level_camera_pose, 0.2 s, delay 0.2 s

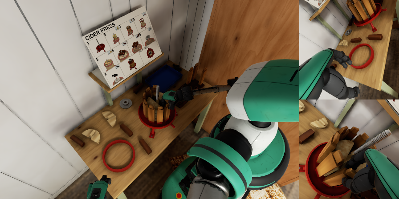R 96 923 644, 1 100 1, -74 0 67, 13, tips 16 32 124, 24 60 125, 7 59 126, -10 43 56, -22 41 51. L -205 907 169, 0 99 12, -3 12 -99, 58, tips 15 -10 124, 24 -83 125, 6 -83 125, -10 -40 66, -21 -39 60. Base. Camera 1168, -1 80 60, 100 1 0
R524731411501600501426500567013t500500500i500500500m500500500r500500500l500500500 L449727292500599512497512401058t500500500i500500500m500500500r500500500l500500500 B500500500

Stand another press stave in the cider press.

R524731411501600501426500567020t500495500i500504500m500502500r500499500
